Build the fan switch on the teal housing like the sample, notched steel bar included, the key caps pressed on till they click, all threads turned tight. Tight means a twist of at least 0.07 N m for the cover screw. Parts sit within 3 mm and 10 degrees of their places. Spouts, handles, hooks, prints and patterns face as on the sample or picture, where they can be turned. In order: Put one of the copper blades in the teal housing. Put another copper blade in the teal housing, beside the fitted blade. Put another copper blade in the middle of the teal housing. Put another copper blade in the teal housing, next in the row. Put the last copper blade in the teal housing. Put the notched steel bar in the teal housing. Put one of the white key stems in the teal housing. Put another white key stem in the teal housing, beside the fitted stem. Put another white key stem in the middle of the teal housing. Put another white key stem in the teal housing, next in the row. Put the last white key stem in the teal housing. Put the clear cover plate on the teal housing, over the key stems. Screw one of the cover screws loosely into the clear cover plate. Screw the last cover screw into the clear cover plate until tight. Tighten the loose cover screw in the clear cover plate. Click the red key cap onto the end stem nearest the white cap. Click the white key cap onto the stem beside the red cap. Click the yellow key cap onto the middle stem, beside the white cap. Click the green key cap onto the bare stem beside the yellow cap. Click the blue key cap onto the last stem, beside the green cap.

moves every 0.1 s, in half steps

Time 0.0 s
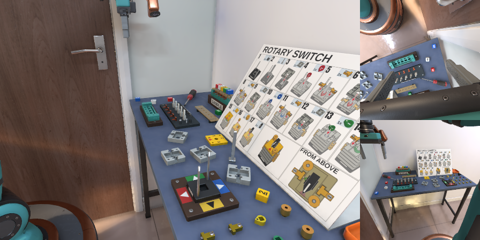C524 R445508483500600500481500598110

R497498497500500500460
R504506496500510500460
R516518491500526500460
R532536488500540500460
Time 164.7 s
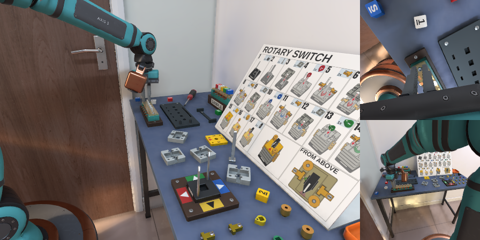C524 R462571471500600500600500504012

R537470548501494499500
R560494580500492500500
R577510602500490500500
R583516611500490500500
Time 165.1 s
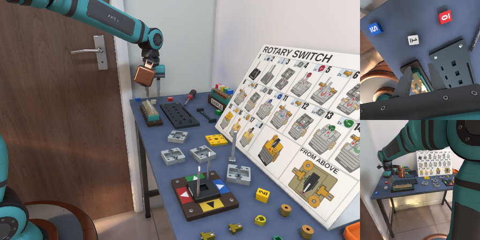C524 R470568482500600500600500507036

R585516614501488499500
R577516602501488499500
R562518582501488499500
R542514554501490499500
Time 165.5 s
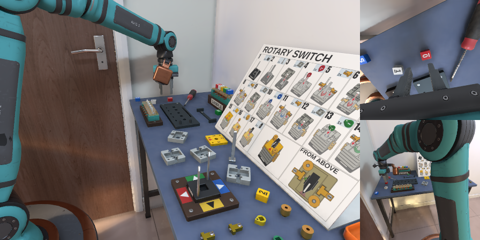C524 R483572499500600500599500514036

R521508527
hold
R501498501
hold
hold
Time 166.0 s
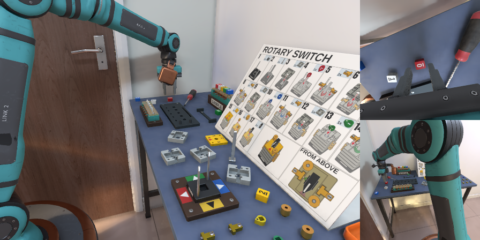C524 R486573503500600500599500517036

R499514499500502500500
R499530499
R500540500
R500538500
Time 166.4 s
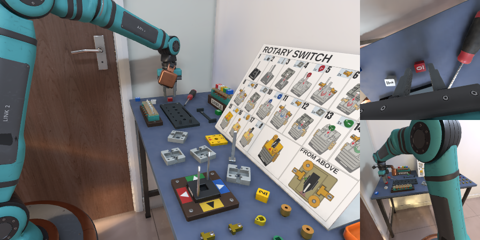C524 R486577503500600500599500516036

R500526497
R499516496
hold
hold
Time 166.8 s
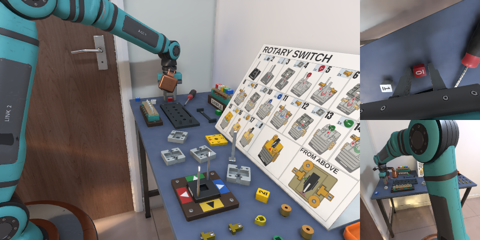C524 R486581503500600500599500516036

R499498499
R499498499500500500477
hold
hold
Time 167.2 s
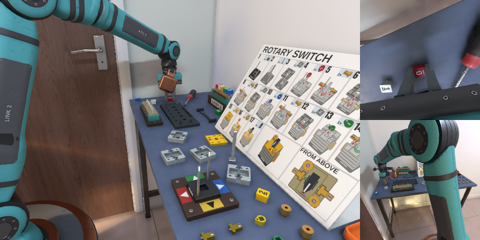C524 R486581503500600500599500516023

R499496499
R499484499
R499462499
R497434497500492500500
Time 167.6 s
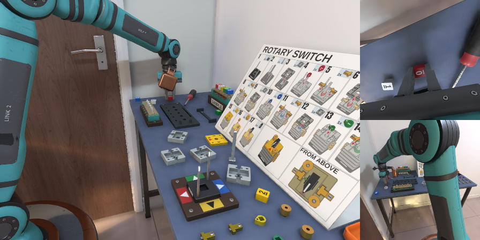C524 R486578503500600500599500516023

R495412494500476500500
R484408476500462500500
R470420451500454500500
R455446425500452500500
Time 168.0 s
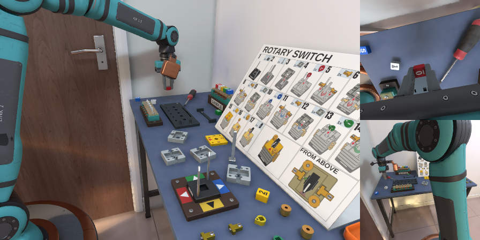C524 R484565498500600500593500536023

R445468407500450500500
R439484399500450500500
R437494396500450500500
R437496396500450500500
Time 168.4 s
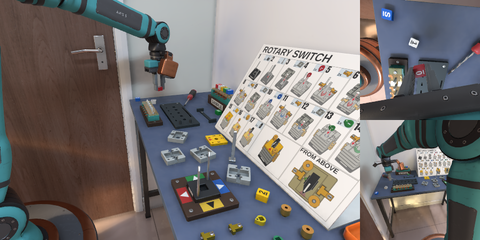C524 R474563482500600500579500561023

R435498394500450500500
R442500404500450500500
R455504422500450500500
R469504447500440500500
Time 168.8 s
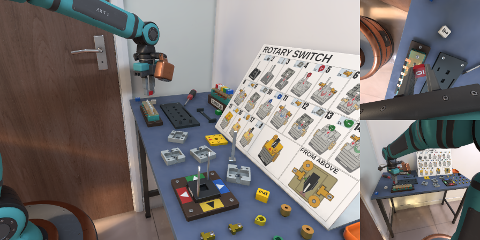C524 R465563468500600501559499581023

R483504472499420501500
R491500487499400499500
R496498496499382499500
R497496497500372500500
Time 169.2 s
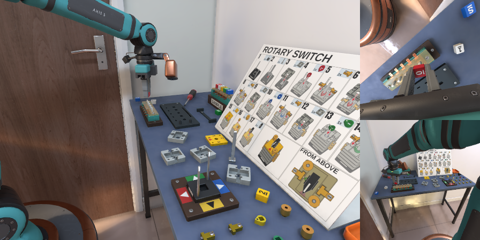C524 R464564466500600500506500600023

R499496499500368500500
R499498499501366501500
R499498499501366501500
R499498499501366501500
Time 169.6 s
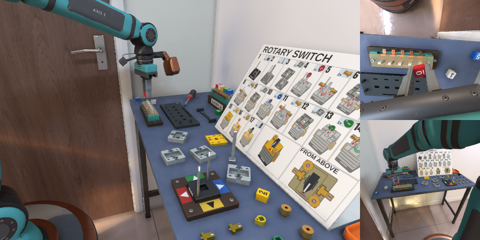C524 R464564466500600500436500577023

R499496499501366499500
R499496499501364499500
R499496496501364499500
R499498496500376500500
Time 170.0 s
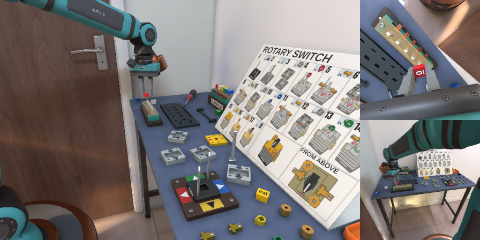C524 R464564466500600500401500511023

R500498497500396500500
R499498499500428500500
R499498499500458500500
hold
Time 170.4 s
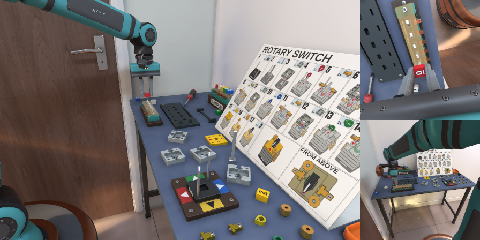C524 R464564466500600500404500471023

hold
hold
hold
R499510499
R499524499
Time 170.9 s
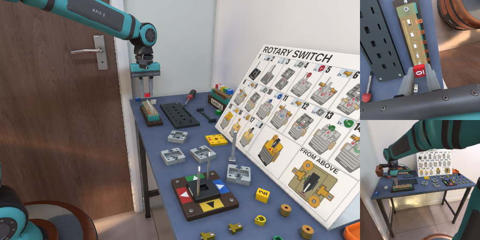C524 R464564466500600500405500470023

R497534497
R497534497
R497530497
R499524499
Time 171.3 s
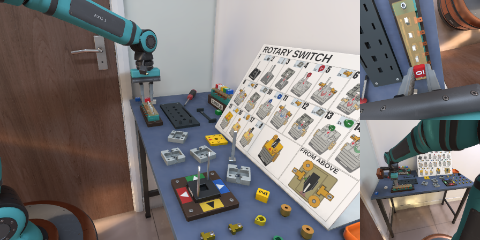C524 R464570465500600500405500470023

R499518499
R499516499500500503500
R499504499
R499492499
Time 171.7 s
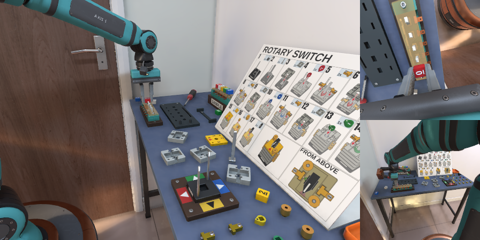C524 R464570466500600500405500470023

R499490499
hold
hold
R497492497
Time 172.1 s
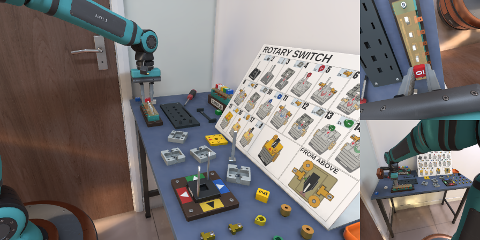C524 R464569466499600500405499470023

hold
hold
hold
R499500499
R499502499
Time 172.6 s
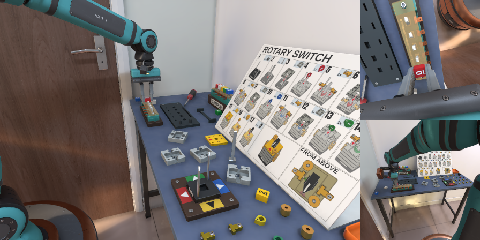C524 R464569466499600500405499470023

R499504499
R500500497500500500510
hold
hold
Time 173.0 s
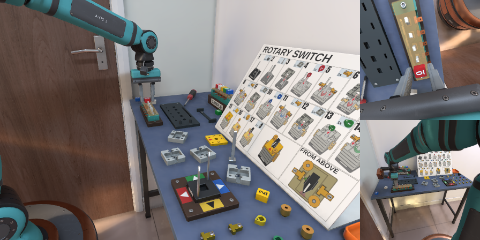C524 R464570466499600500405499470033

R499498499
R499494499
R499474499
R498454504501502499503
R500460530508510501500
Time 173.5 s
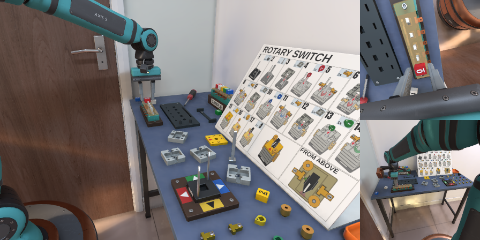C524 R464567466499600500405499470036

R503482561517518504500
R507502590524526506500
R510512601527528506500
R508518605528530505500
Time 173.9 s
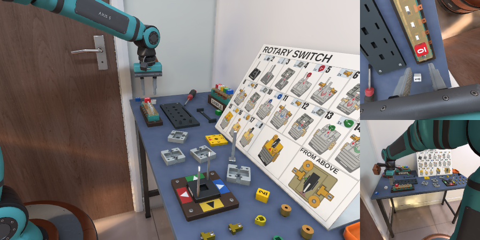C524 R465565478498599511402500482036

R510524601528530505500
R508528581528530502500
R507530556527528500500
R503522527521520500500
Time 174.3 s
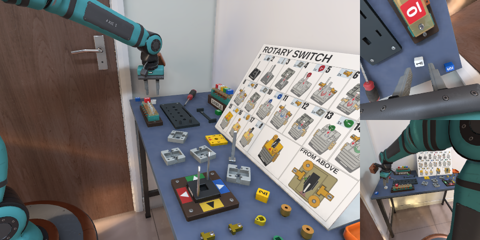C524 R467570492499597526400499498036

hold
R500502503
hold
hold
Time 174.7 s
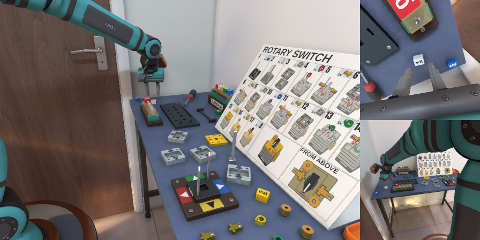C524 R467572494500595531400499503036

hold
R499516499
R499534499
R499544499499498499500
R499542499
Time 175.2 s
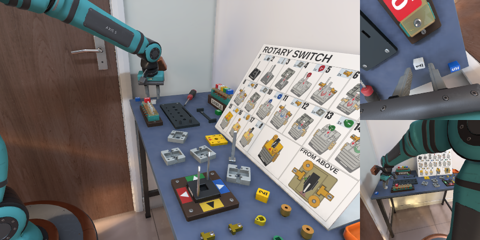C524 R467576494500595531400499503036

R499528499
R499516499
hold
R499500499
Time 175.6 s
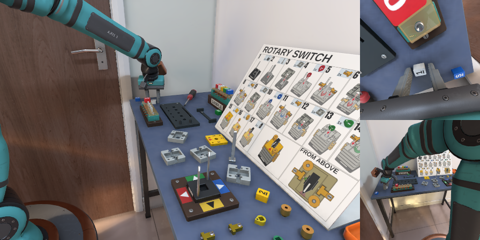C524 R467580494501595530400500502036

R499498499501500499476
hold
hold
hold
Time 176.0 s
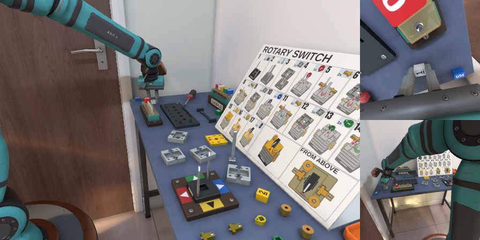C524 R467580494501595531400500502023

R499494499
R499474499
R499448496
R499422493500494500500
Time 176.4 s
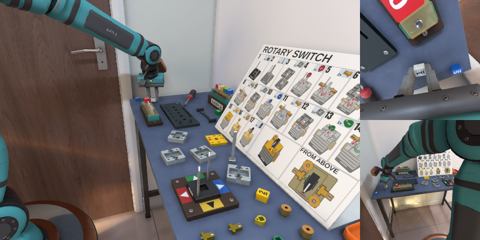C524 R467576494501595531400501502023

R497408484500486500500
R497414457500480500500
R496432426501478501500
R496458399501476501500
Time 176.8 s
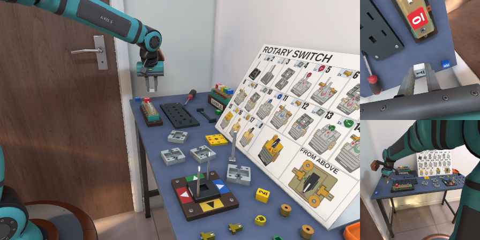C524 R467563487498595531400500491023

R494478385500476500500
R493492378499476501500
R494496379497478500500
R495502398499478501500
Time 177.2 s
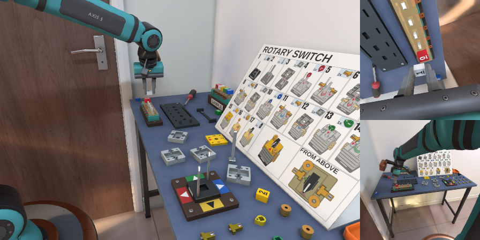C524 R466562468493595531402500478023

R495504422500478500500
R497504454500484500500
R497502476
hold
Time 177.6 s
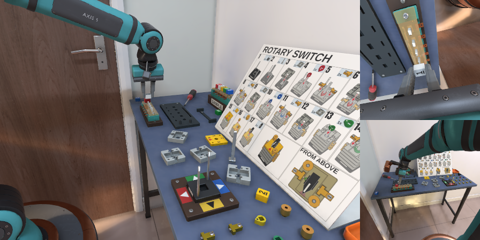C524 R466563460490595530405500470023

hold
R499498499
hold
R500506500
R500520500499500499500
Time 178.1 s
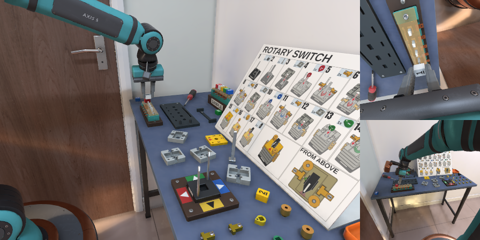C524 R466563460490595530405500470023

R499530499
R499534499
R499532499
R499528499
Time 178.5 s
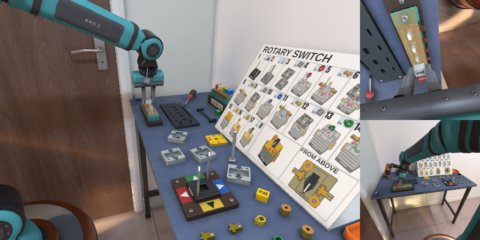C524 R466569460491595529405500470023

R499524499
R499518499
R499512499
R499498499
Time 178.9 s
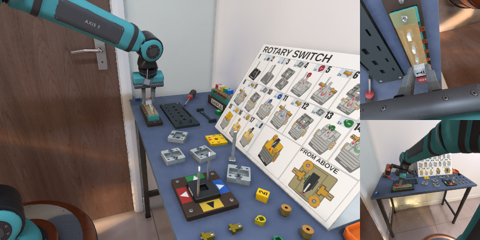C524 R466569460491595530405500470023

R499492499
hold
hold
R497492497
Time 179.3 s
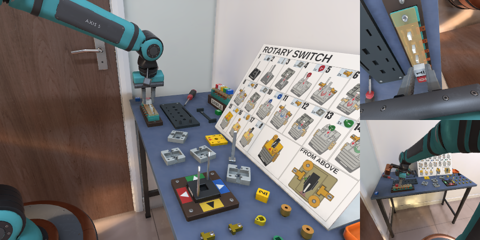C524 R466569460491595529405500470023

hold
hold
hold
R499498499
R499502499
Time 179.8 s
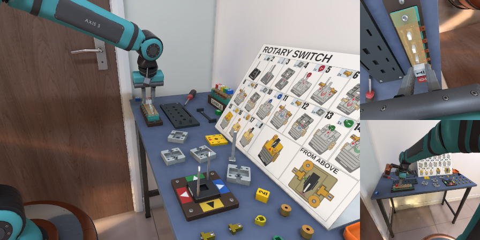C524 R466568460491595529405500470023

R499504499
R499502499500500500510
hold
hold
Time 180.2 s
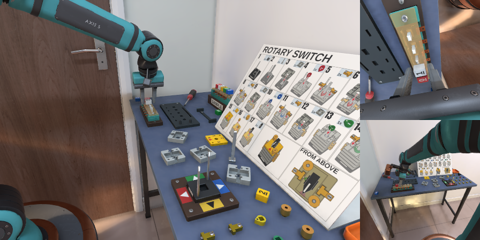C524 R466569460491595529405500470033

hold
R499492499
R499472499
R502450493500502500503
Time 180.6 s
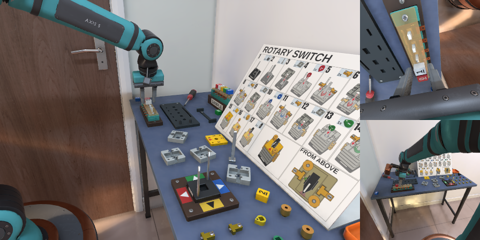C524 R466567460491595529405500470033

R516434470500508500500
R535430440500514500500
R555446408500520500500
R566466388500522500500
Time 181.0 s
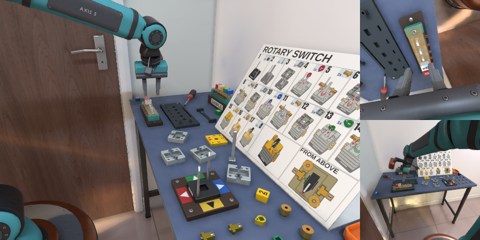C524 R472558450493595530403500477036

R575482377500524500500
R578492371500524500500
R580496370500526500500
R580498370499524499500
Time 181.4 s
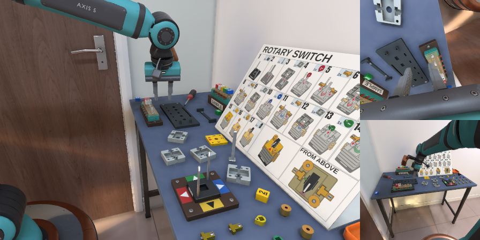C524 R485556430497595531400499491036

R579498369499524499500
R580500367499524499500
R580500367499524499500
R581500369499524499500
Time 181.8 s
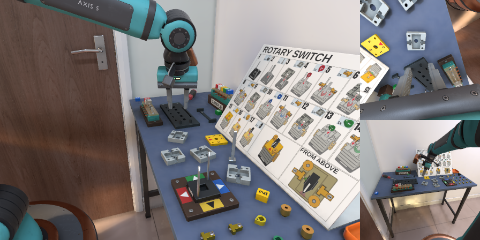C524 R498556409501595532400500504036

R579500369499524499500
R579500369497524500500
R579500369497526500500
R580500370497526500500
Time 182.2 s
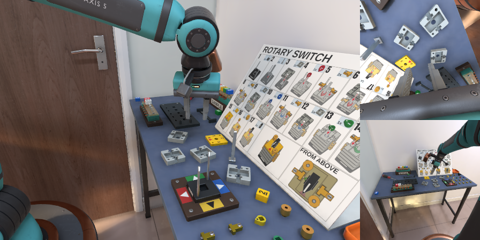C524 R511556388505595531402499518036

R581498369499524499500
R581500369499524499500
R580500367499524499500
R579502369499524499500
